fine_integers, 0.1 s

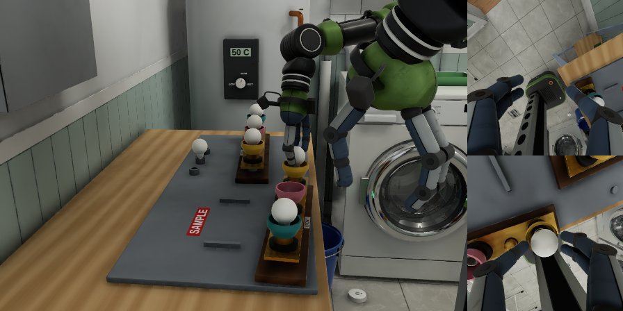R 364 -29 131, -6 -21 -98, -26 -94 22, 49, tips 0 -34 145, 12 32 146, -12 32 146. L 277 485 271, 0 0 -100, 81 -59 0, 67, tips 0 43 145, 12 -42 147, -12 -41 147. Base. Camera 373 971 470, 12 -94 -33, -99 -13 -1
36385,-2914,13077,29002,-3897,-405,4871,0,-3398,14523,1151,3180,14623,-1152,3187,14607,27688,48515,27089,-27988,-14249,-10,6712,0,4272,14538,1151,-4162,14663,-1151,-4137,14662,0,0,0

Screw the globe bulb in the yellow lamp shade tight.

36291,-2863,13073,29012,4087,432,4950,0,-3445,14526,1151,3219,14619,-1152,3287,14608,27702,48520,27089,-27990,-14250,-13,6759,0,4297,14539,1152,-4196,14665,-1151,-4171,14664,2,4,0
